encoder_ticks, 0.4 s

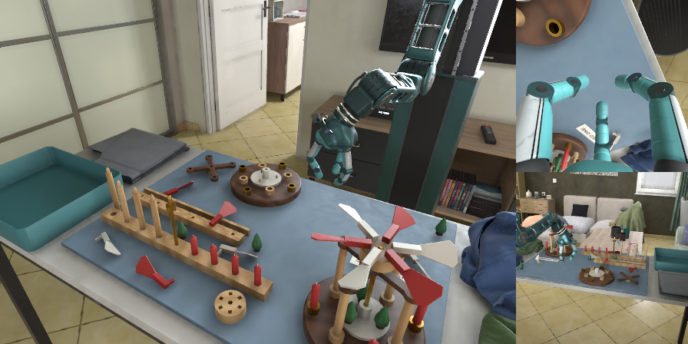R joints 2 15 89 -33 -80 -128, 499 -74 110, -2 -2 -100, -57 82 0, 41, tips 0 -29 153, 25 14 152, -25 14 153. Torso joints 777. Base. Camera 1202 250 566, -67 -54 -52, -63 77 1
2066,2218,3062,1676,1134,590,41,0,-29,153,25,14,152,-25,14,153,777,0,0,2048

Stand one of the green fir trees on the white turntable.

1898,2143,3162,1754,1164,473,42,0,-30,152,25,14,152,-25,14,153,777,0,0,2048
